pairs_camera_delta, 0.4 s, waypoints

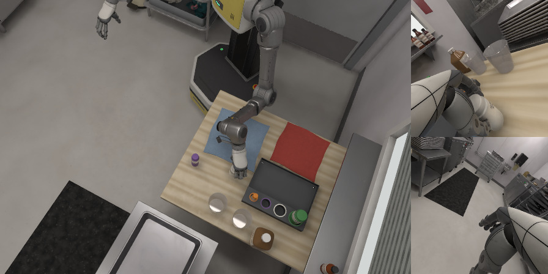R -493 -570 1671, -4 37 93, -61 73 -32, 104, tips 9 -10 133, 25 112 135, 6 113 135, -11 113 131. L 147 160 1563, -2 43 90, -22 -88 42, 49, tips 13 -17 134, 25 -82 136, 7 -83 135, -11 -82 131. Base. Camera 1578, 4 -36 -93

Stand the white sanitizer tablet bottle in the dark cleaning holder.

R: position x=+0 y=+0 z=+0 thumb thumb_x=+0 thumb_y=+0 thumb_z=+0 index index_x=+0 index_y=+0 index_z=+0 middle middle_x=+0 middle_y=+0 middle_z=+0 ring ring_x=+0 ring_y=+0 ring_z=+0 | L: position x=+0 y=+0 z=+0 grip=-6 thumb thumb_x=+0 thumb_y=+1 thumb_z=+0 index index_x=+0 index_y=+9 index_z=+0 middle middle_x=+0 middle_y=+7 middle_z=+0 ring ring_x=+0 ring_y=+8 ring_z=+0 | base forward=+0 left=+0 turn_left=+0.0
